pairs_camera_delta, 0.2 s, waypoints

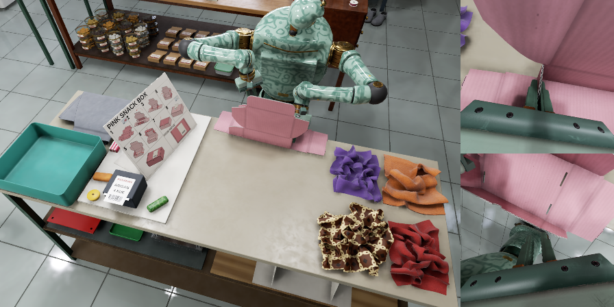R 102 -253 1509, 22 65 72, -92 38 -6, 15. L 272 -60 1436, -20 96 20, -94 -24 23, 3. Base. Camera 1927, 0 -62 -78

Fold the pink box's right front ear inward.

R: position x=-14 y=-6 z=+7 rotation rx=+2.1 ry=+13.4 rz=+9.7 | L: position x=+0 y=+6 z=+8 rotation rx=-2.1 ry=+1.1 rz=-0.8 grip=-3 | base forward=+0 left=+0 turn_left=+0.0
